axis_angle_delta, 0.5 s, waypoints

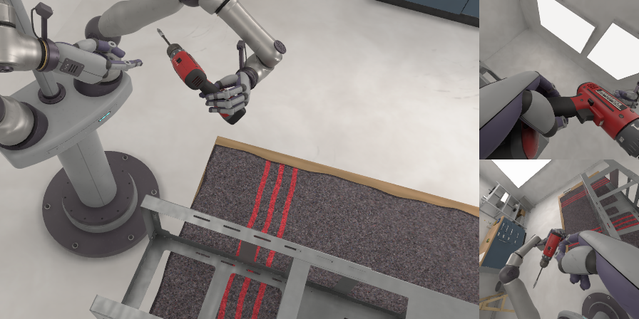R 371 32 601, -45 77 -45, 87 26 -42, 0, tips 36 86 104, 29 124 132, 5 28 83, -11 24 77. L 522 191 421, -30 -95 11, -87 23 -44, 19, tips 16 -31 135, 24 -68 138, 6 -64 137, -13 -68 133. Camera 1069 -342 1399, -32 40 -86, 72 69 6

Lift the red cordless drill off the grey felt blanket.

right position: 4.1 0.0 -0.4; rotation: 0.92 0.39 -0.01 14.3; thumb: 0.0 0.0 0.0; index: 0.1 0.2 0.0; middle: 0.0 0.0 0.0; ring: 0.0 0.0 0.0
left position: 1.1 0.5 1.7; rotation: 0.04 0.08 1.00 12.8; gripper: 0.5; thumb: 1.5 -3.5 -1.5; index: -0.2 2.7 -1.2; middle: 0.0 0.2 -0.1; ring: 0.0 0.0 0.0
